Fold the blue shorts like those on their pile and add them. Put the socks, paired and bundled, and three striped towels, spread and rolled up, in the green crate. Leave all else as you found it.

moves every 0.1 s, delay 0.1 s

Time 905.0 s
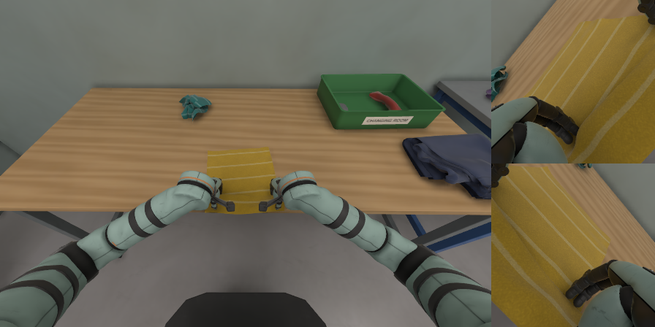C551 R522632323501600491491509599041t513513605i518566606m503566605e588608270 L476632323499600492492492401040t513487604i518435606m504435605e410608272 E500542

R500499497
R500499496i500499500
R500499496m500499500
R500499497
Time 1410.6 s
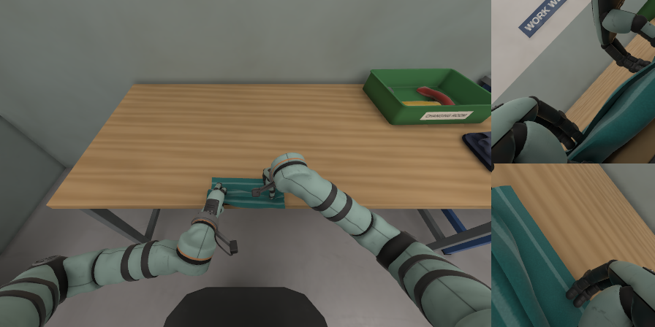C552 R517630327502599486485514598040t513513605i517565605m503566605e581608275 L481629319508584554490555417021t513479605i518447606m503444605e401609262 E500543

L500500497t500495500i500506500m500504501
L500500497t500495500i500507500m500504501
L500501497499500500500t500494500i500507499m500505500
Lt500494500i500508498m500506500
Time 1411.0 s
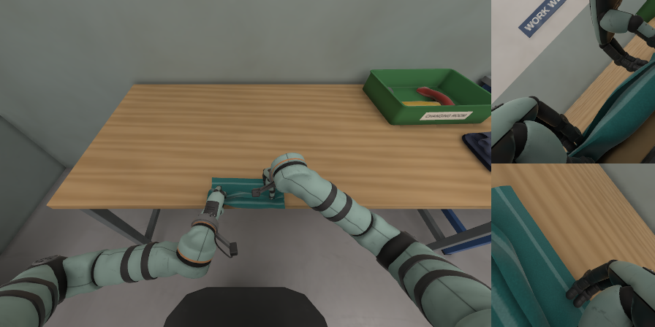C552 R517630327502599486485514598040t513513605i517565605m503566605e581608275 L481630318507584554490555417012t513475605i518453606m503449606e401608262 E500543

Lt500493499i500508497m500506499
Lt500496499i499504499m500506500
Lm500507499
Lm500507499
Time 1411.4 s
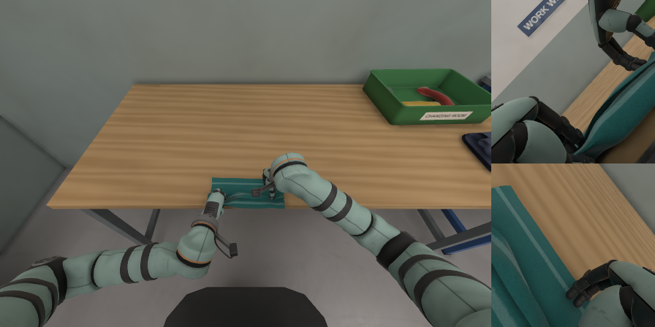C552 R517630327502599486485514598040t513513605i517565605m503566605e581608275 L481630318507584554490554417008t513474606i519455606m503454606e401609262 E500543

Lt500495499
Lt500488497i499508497m501504497
Lt501482495i499511496m501505497
Lt502478493i499514495m501507496
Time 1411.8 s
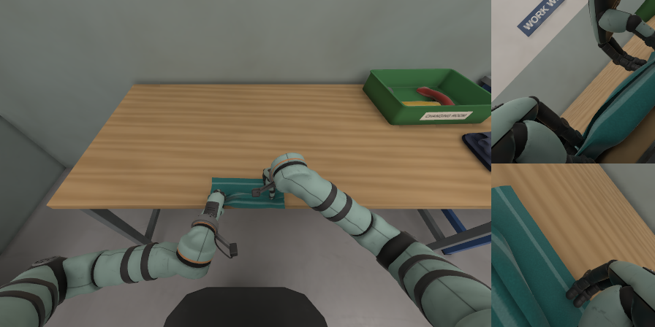C552 R517630327502599486485514598040t513513605i517565605m503566605e581608275 L481630318508584554490554417007t513476606i518456606m503457607e401609262 E500543

hold
hold
Lt501478493
hold
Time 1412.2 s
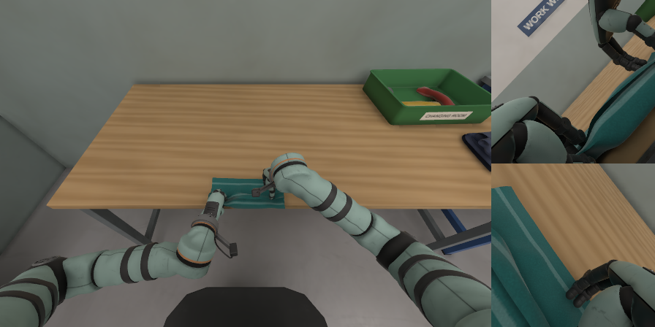C552 R517630327502599486485514598040t513513605i517565605m503566605e581608275 L481630318507584554490554417005t514475606i523459605m503456606e401609262 E500543

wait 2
R500499500
R500499502
R501499503 L500499499
R501499504
R500499503t500501500
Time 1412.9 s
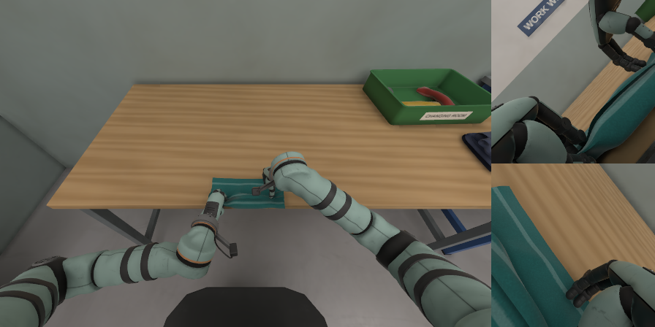C552 R517630328502599486485514598041t513513605i517565605m503566605e581607276 L481630318508584554490554417005t514475606i523459605m503456606e401609262 E500543

R500498502
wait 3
R500499499
hold
R500496500t499496500i500504500m500504500
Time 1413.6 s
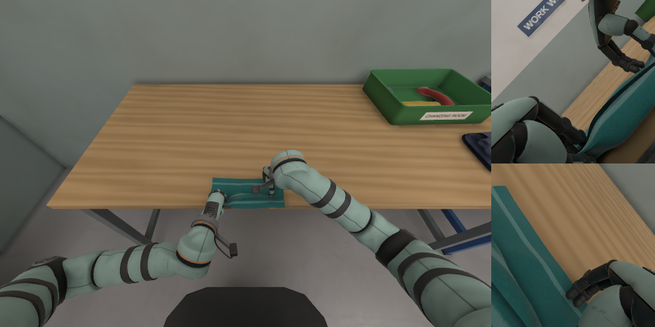C552 R517630329502599486485514598040t513513605i517565605m503566605e581607276 L481630318507584554490554417005t514475606i523459605m503456606e401609262 E500543

R499492501501500500500t499495499
R498488502503500501500
R498483501505501501500t500498500
R498482499507501501500
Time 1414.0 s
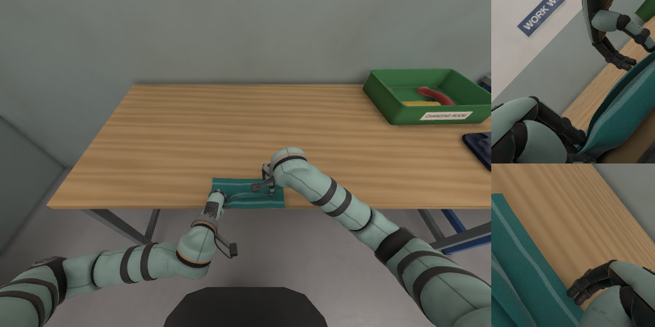C552 R517627330501599489485511598048t512509604i517569605m503569605e580606277 L481630318508584554490554417005t514475606i523459605m503456607e401609262 E500543

R499485495511500502500
R500490490513500502500
R501493484513500502500
R500496480512500502500
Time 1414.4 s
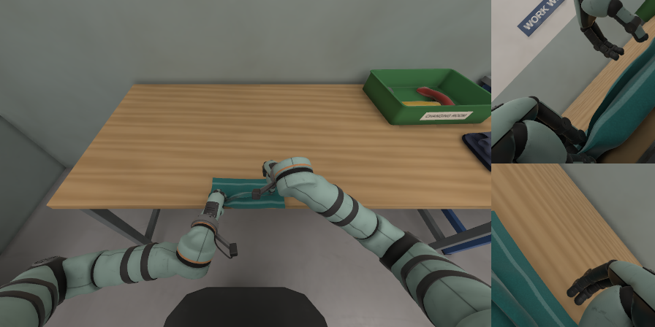C552 R516621328499600506485494599048t512509604i517569605m503569605e582607275 L481630318508584554490554417005t514475606i523459605m503456607e401609262 E500543

R500497479511500502500
R501498479511500501500
R501498479512500501500
R501500480513500502500
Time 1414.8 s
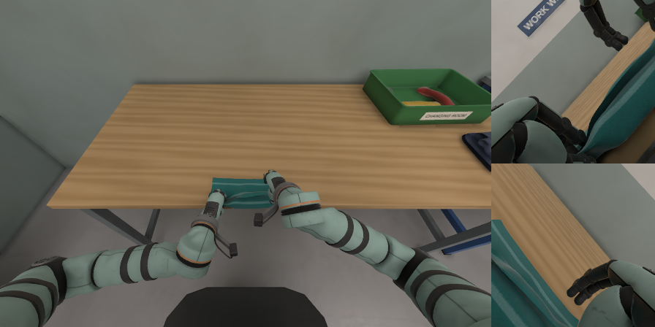C552 R516620320496597524486476596048t512509604i517569605m503569605e587611267 L481630318508584554490554417005t514475606i523459605m503456607e401609262 E500543

R500503483514500502500
R500508487514500502500
R500514491512500502500e514497490
R501517494509500502500e512497493
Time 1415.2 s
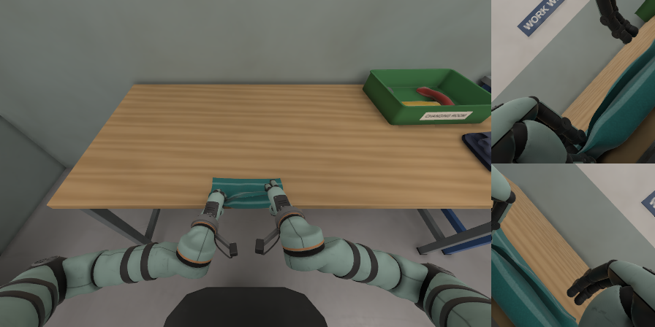C552 R516623314493590543487456589048t512509604i517569605m503570605e593612260 L481630318508584554490554417005t514475606i523459605m503456607e401609262 E500543

R501518495507500501500e509498494
R500516496506500501500
R500511498505500501500
R500506499 Lm501509496
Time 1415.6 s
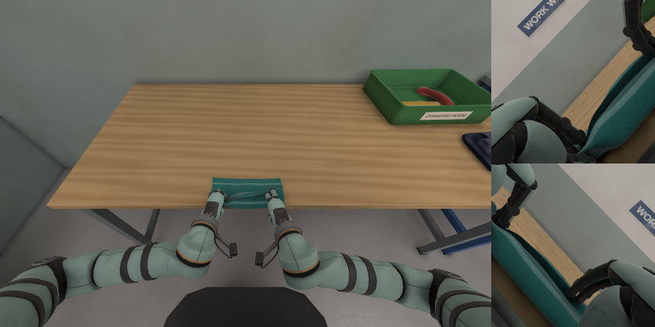C552 R516630313492585552488448584048t512509604i517569605m503570605e596611256 L481630318507584554490554417005t514475606i523459605m503456607e401609262 E500543

R500502499
hold
hold
R500499503
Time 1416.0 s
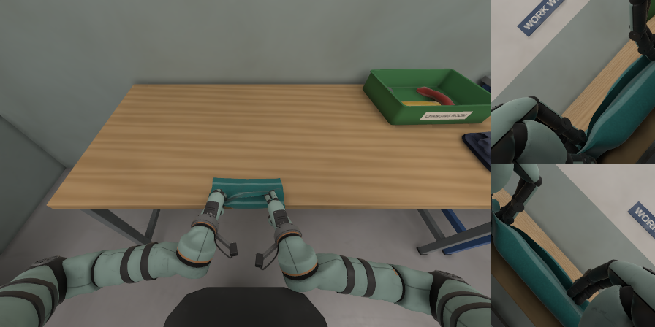C552 R516632313492584553488446583048t512509604i517569605m503570605e597611256 L481630318507584554490554417005t514475606i523459605m504456607e401609262 E500543

R500500506501500500500
R500500507
R500499508
R500499508500500499500
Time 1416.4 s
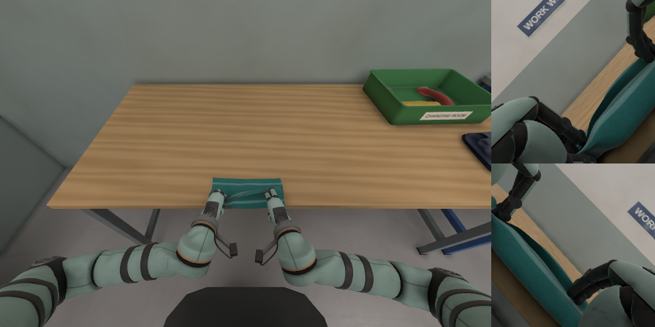C552 R516632316492584554488445583048t512509604i517569605m503570605e596611257 L481630318507584554490554417005t514475606i523459605m504456607e401609262 E500543

R500498507
R500496506
R500495506
R500493504
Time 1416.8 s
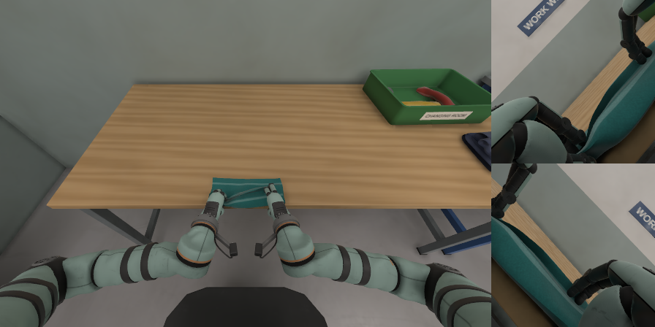C552 R516632319492584554488445583048t512509604i517569605m503570605e596610259 L481630318507584554490554417005t514475606i523459605m504456607e401609262 E500543

R500491501e501496506
R500491501e501496506
R500492502
R500493504
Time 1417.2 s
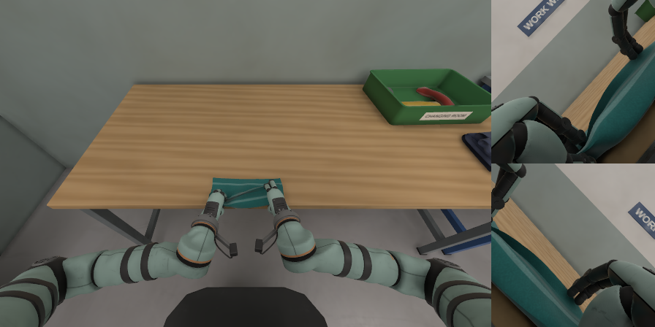C552 R516629321492584554487445583048t512509604i517569605m503570605e596609261 L481630318507584554490554417005t514475606i523459605m504456607e401609262 E500543

R500494505
R500496503
hold
hold
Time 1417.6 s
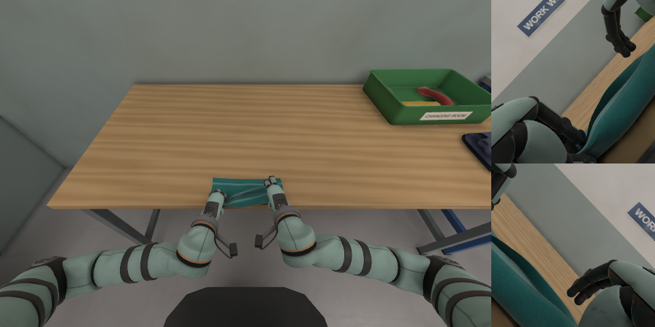C552 R516627322492584554487445583048t512509604i517569605m503570605e596609262 L481630318507584554490554417005t514475606i523459605m504456607e401609262 E500543

hold
R500499498t500503500i500497500m500497500
R500500498t500505500i500495500m500495500
R500501497t500505500m500495500
R501501497t500505500i500495500m500495500
R501500497t500504500i500495500m500495500
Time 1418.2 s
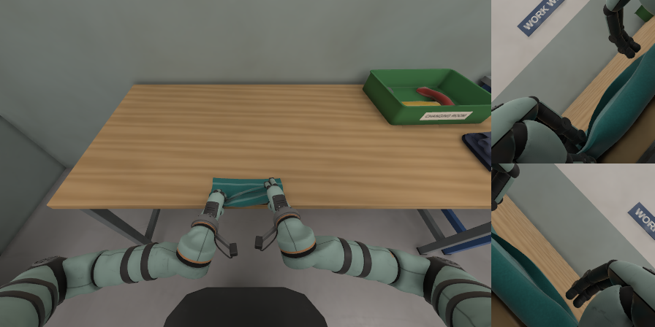C552 R516628322492584554487445583040t513513605i517565605m503565605e596609262 L481630318507584554490554417005t514475606i523459605m504456607e401609262 E500543

R500500497t500504500i500495500m500495500
R500500497t500504500i500495500m500495500
R501500497t500504500i500495500m500495500
R501500496500499500500t500504500i500495500m500495500
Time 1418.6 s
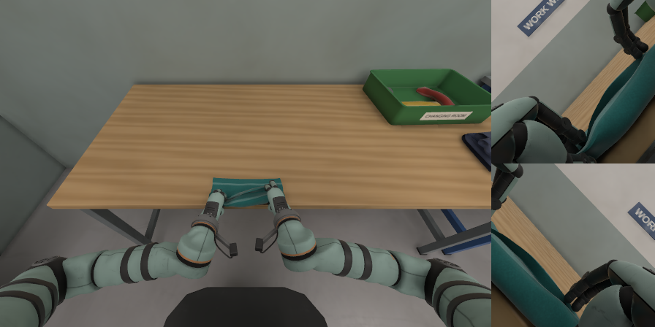C552 R517628321492584554488445583029t513517605i517559605m503559605e596609261 L481630318507584554490554417005t514475606i523459605m504456607e401609262 E500543

R500500496t500505500i500495500m500494500
R500500497t500505500i500495500m500494500
R500501497t500505500i500495500m500494500
R500501497t500505500i500494500m500494500
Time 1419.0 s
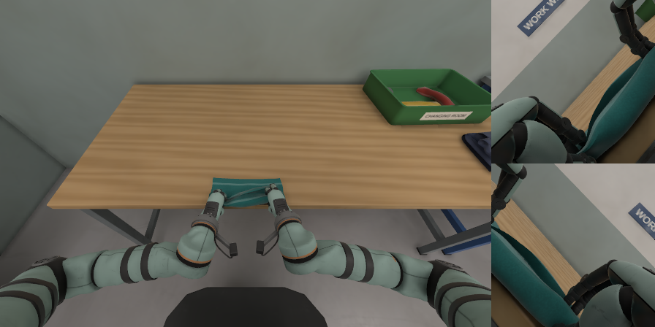C552 R517629319492584554487445583018t513522605i517553605m503552606e597609260 L481630318507584554490554417005t514475606i523459605m504456607e401609262 E500543

R501500497t500505500i500494500m500494500
R501500497t500505500i500494500m500494500
R500500497t500506500i500494500m500494500
R500500498t500507499i500493499m500493499
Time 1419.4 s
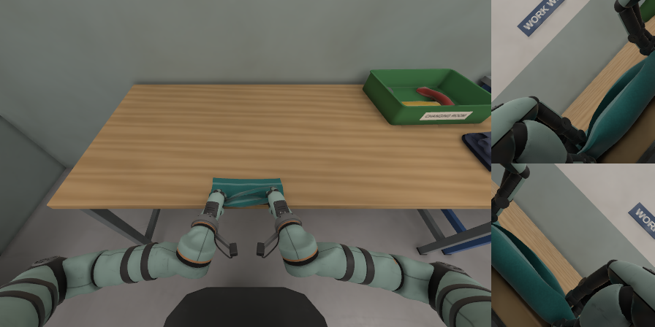C552 R517630319492584554487445583009t513525605i517547606m503547606e597609259 L481630318507584554490554417005t514475606i523459605m504456607e401609262 E500543

Rt500503499i500492498m500492498
Rt500505499m500493498
R500499499t500512497i500493498m501495497
Rt501519495i499491497m501495497
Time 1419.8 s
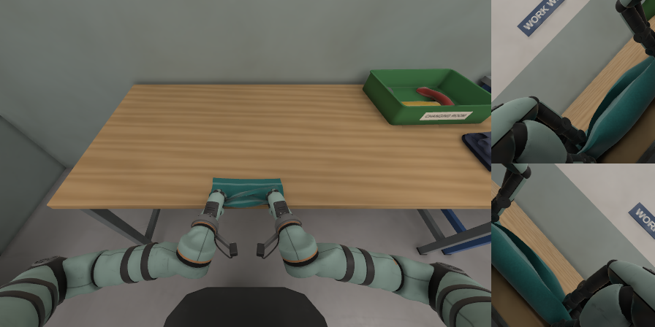C552 R517630318492584554487445583008t513523606i518544606m503543607e597609259 L481630318507584554490554417005t514475606i523459605m504456607e401609262 E500543

Rt502523493i499488495m501493496
Ri498488495
Ri498488495
Rt503520493m501491496
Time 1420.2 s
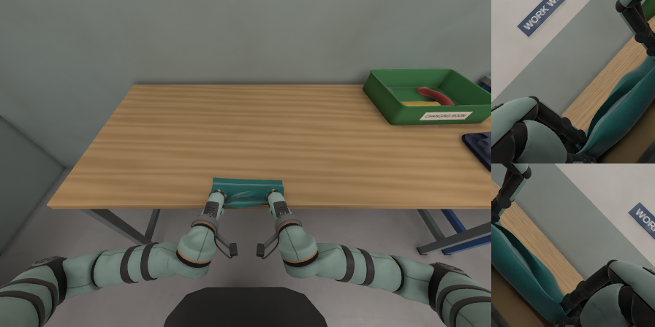C552 R517630318492584554487445583002t511529605i518543606m503544607e597609259 L481630318507584554490554417005t514475606i523459605m504456607e401609262 E500543

hold
Ri498488495
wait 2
L500498499501500501500t500480493i494509496m500506496
L501497499t499493497i496497500m499495499
L501497500t499509499i497482501m499480500
L501496502t499517499i500473500m500478499
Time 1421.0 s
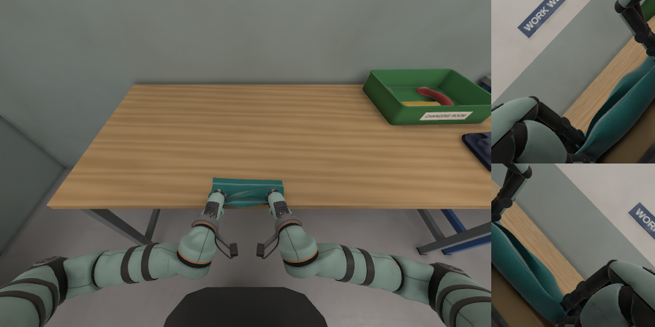C552 R517630318492584554487445583002t512529605i520543606m504543607e597609259 L481630318507584554489555417006t513474605i520456606m504454607e401609262 E500543

Lt500519499i498475498m500482498
L500497501t500512499i498485498m500489498
L500497500t500504500i498496499
L501497498m500498500
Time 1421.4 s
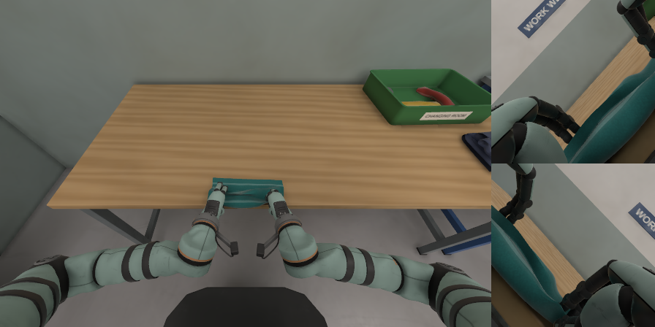C552 R517630318492584554487445583002t512529605i520543606m504543607e597609259 L481629319507584554489555417047t513490604i518430605m503432605e402609263 E500543

L501497496
L501497494
L500498491
L500499489
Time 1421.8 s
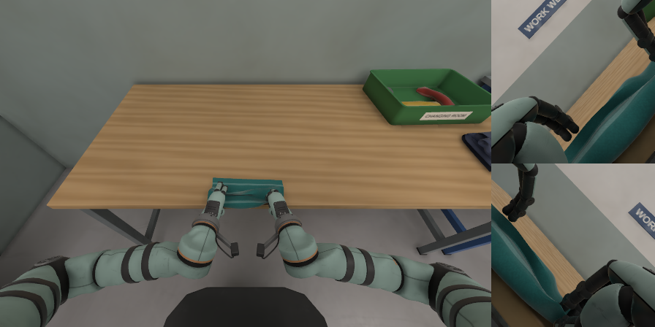C552 R517630318492584554487445583002t512529605i520543606m504543607e597609259 L481628318507584554489555417048t513491605i517430605m503430605e402609262 E500543

L500501487
L500502486e499503495
L500503488
L500504492
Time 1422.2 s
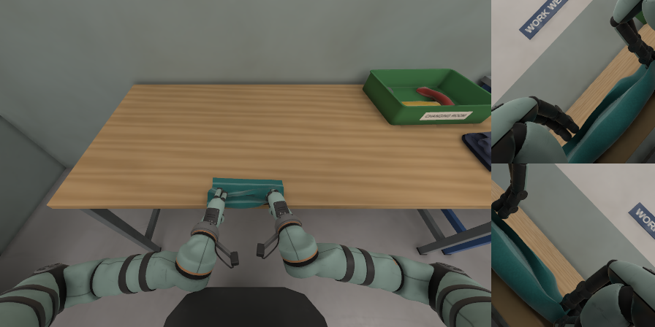C552 R517630318492584554487445583002t512529605i520543606m504543607e597609259 L481629312507584554489555417048t513491605i517430605m503430605e402611259 E500543

L501504495
L500504497
hold
hold
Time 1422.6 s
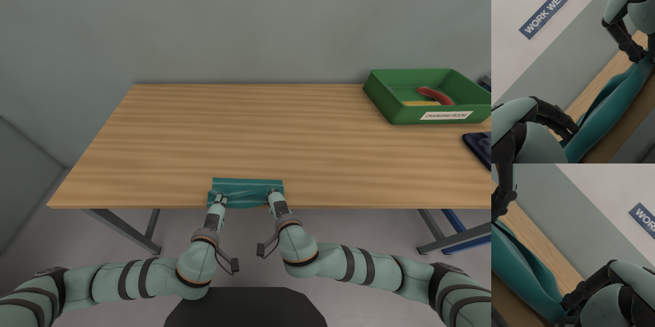C552 R517630318492584554487445583002t512529605i520543606m504543607e597609259 L482631310507584554489555417048t513491605i517430605m503430605e402611257 E500543

hold
hold
L500500503
L500502506
L500502507
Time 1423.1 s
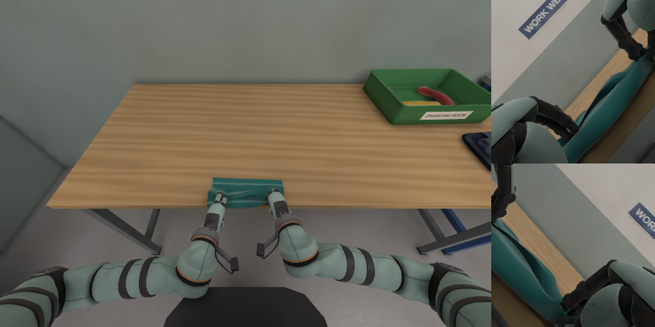C552 R517630318492584554487445583002t512529605i520543606m504543607e597609259 L481632311507584554489555417048t513491605i517430605m503430605e402611258 E500543

L500500508
L500499508
L500499508
L500499508
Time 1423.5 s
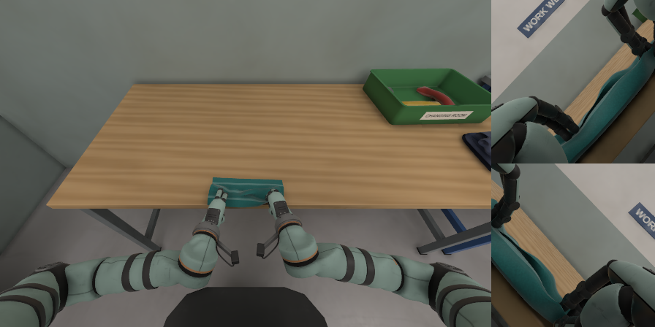C552 R517630318492584554487445583002t512529605i520543606m504543607e597609259 L481632315507584554489555417048t513491605i517430605m503430605e402610259 E500543

L500498507e500495508
L500497507
L500495507
L500493504
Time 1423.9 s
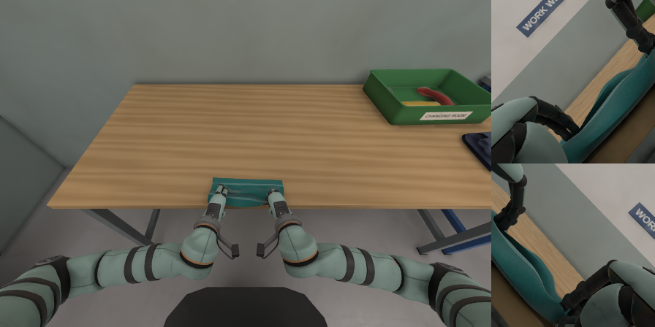C552 R517630318492584554487445583002t512529605i520543606m504543607e597609259 L482632319507584554489555417048t513491605i517430605m503430605e402609262 E500543

L500491502
L500490501
L500490502
L500492504
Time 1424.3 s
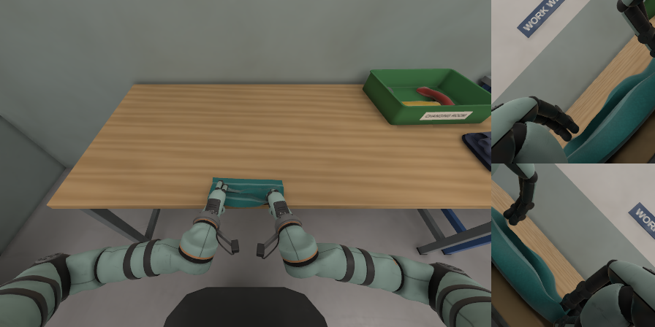C552 R517630318492584554487445583002t512529605i520543606m504543607e597609259 L481629320507584554489555417048t513491605i517430605m503430605e402608263 E500543

L500494505
hold
hold
hold
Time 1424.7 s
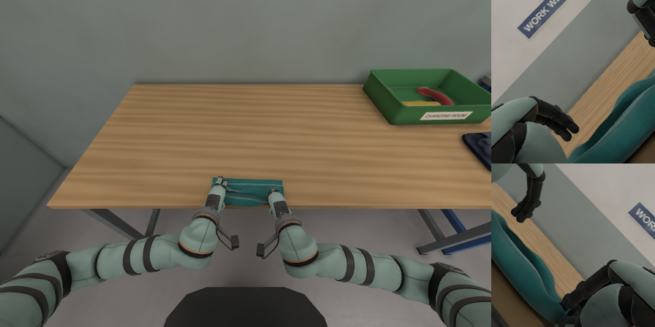C552 R517630318492584554487445583002t512529605i520543606m504543607e597609259 L481627322507584554489555417048t513491605i517430605m503430605e402608265 E500543

Lt500495500i500505500m500505500
L500500498
L499501497t500495500i500505500
L499501497t500496500i500505500m500505500
L500500497t500496500i500505500
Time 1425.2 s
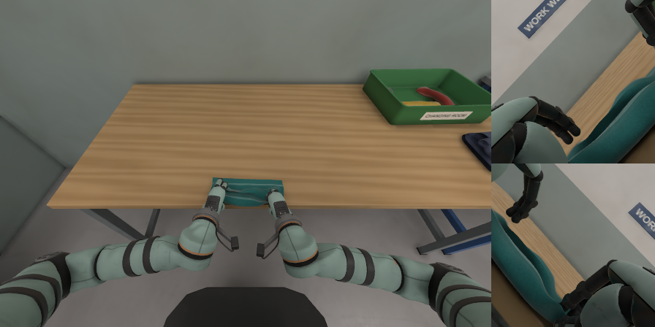C552 R517630318492584554487445583002t512529605i520543606m504543607e597609259 L481628321507584554489555417039t513486605i517435605m504435605e402608264 E500543

L500500497t500496500i500505500m500504500
L500500497t500496500i500505500m500504500
L499500497t500495500i500505500m500504500
L499500496t500495500i500505500m500504500
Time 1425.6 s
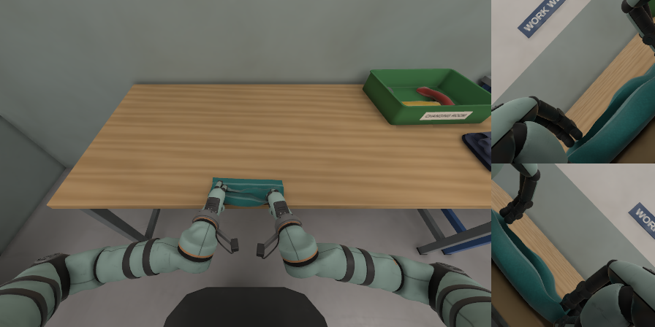C552 R517630318492584554487445583002t512529605i520543606m504543607e597609259 L481628320507584554489555417029t513482605i517441605m504440605e402608263 E500543

L500501497t500495500i500505500m500504500
L500501497t500495500i500505500m500504500
L500500497499500500500t500495500i500505500m500504500
L499500497t500495500i500505500m500504500
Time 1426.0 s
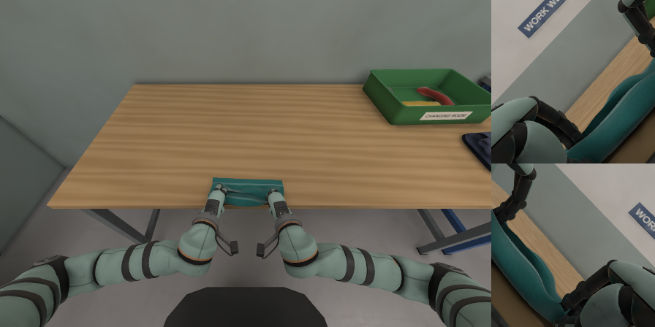C552 R517630318492584554487445583002t512529605i520543606m504543607e597609259 L481629319507584554489555417019t513477605i517447605m504444605e402609262 E500543

L499500497t500495500i500505500m500504500
L500500497t500494500i500506500m500504501e498498502
L500501497t500493499i500507499m500505500
Lt500492499i500506499m500505500
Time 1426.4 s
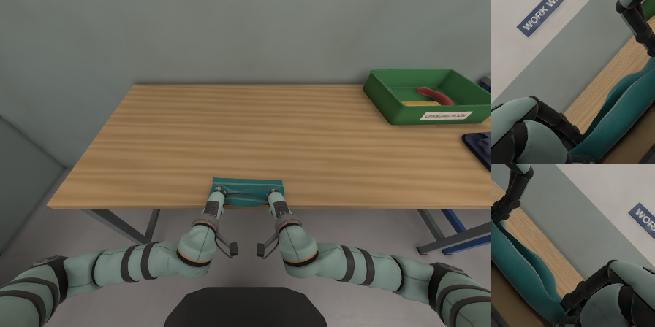C552 R517630318492584554487445583002t512529605i520543606m504543607e597609259 L481630318507584554489554417012t513474606i517450607m504449606e401609262 E500543

Lt500496499i500503499m500507499
L500500499
Lt500492498i500506498m500502499
Lt501486496i500510497m500503498
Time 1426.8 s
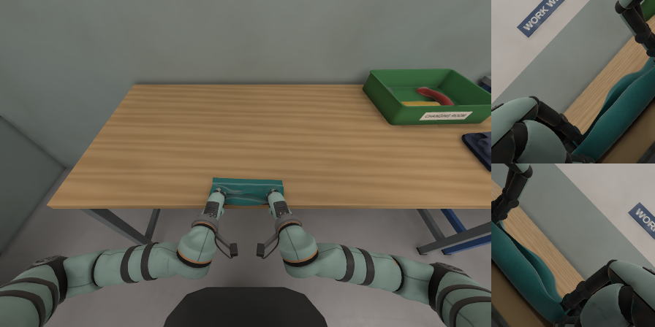C552 R517630318492584554487445583002t512529605i520543606m504543607e597609259 L481630318507584554489554417010t513474606i518451606m503452606e401609262 E500543

Lt502480493i499513495m500505497
Lt502482494i499513496
Li499510496
hold
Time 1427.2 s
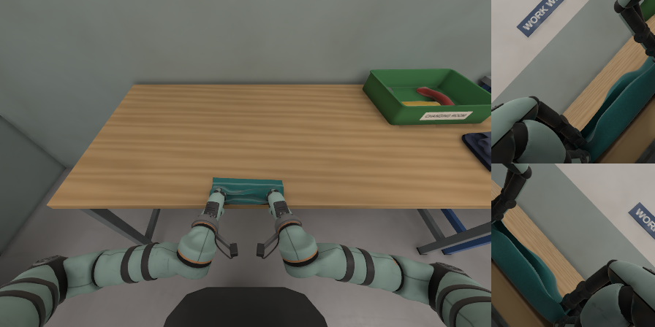C552 R517630318492584554487445583002t512529605i520543606m504543607e597609259 L481630318507584554489554417000t512467604i518456605m503454604e401609262 E500543

Li499510496m500504499
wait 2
L500499500t501491496i499505497m501501499
L500499501499500500500t501501499i500497499m501495500
L500499502497500500500t500508500i500491500m500492500
L500499502496500500500t500509501i500490501m500492501
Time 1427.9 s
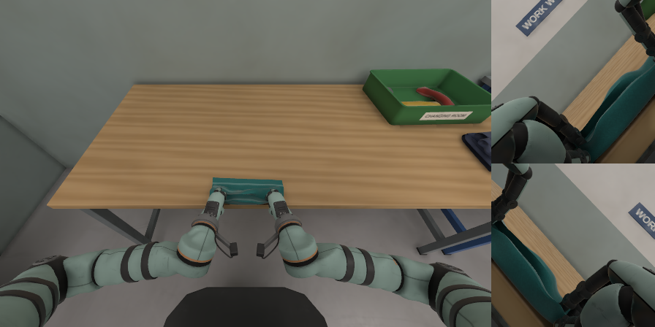C552 R517630318492584554487445583002t512529605i520543606m504543607e597609259 L481630318507585552489553416002t513468604i518454605m504453604e401609263 E500543

L500499503495500500500t500508501i500491501m500493501
L501498503494500501500t500504500i500496500
L501498503493500501500t500501500i500499500m500498500
R500499499500500501500 L500499502493500501500i500501500m500501500
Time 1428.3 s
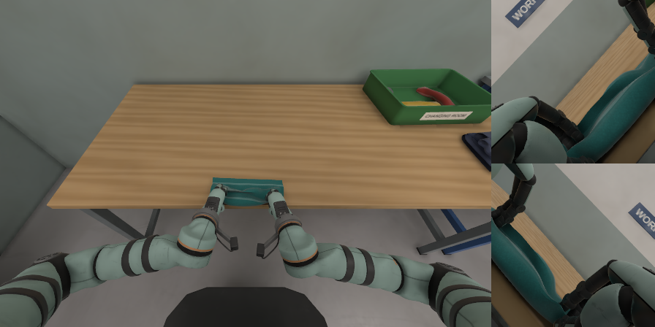C552 R517630318492584554487445583002t512529605i520543606m504543607e597609259 L481630320506589545489545412018t513476605i518445605m504445605e402608264 E500543

L500500502493500501500
L500500501494500501500
L500499501495500501500
L500499501495500500500
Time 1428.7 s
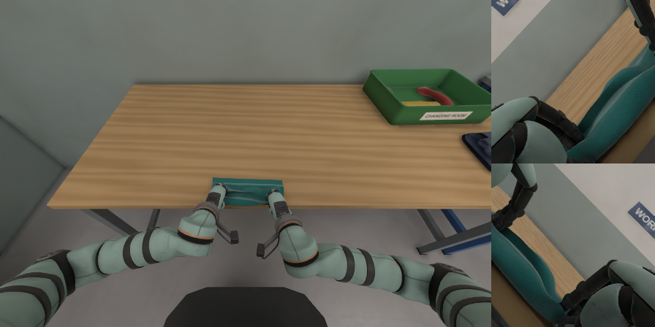C552 R517630318491584554487445583002t512529605i520543606m504543607e597609259 L481631320505593536488536408018t512476605i518446606m504446605e403608265 E500543

L500499500497500500500
hold
hold
Lt500494500i500506500m500505500
L500499499501500500500
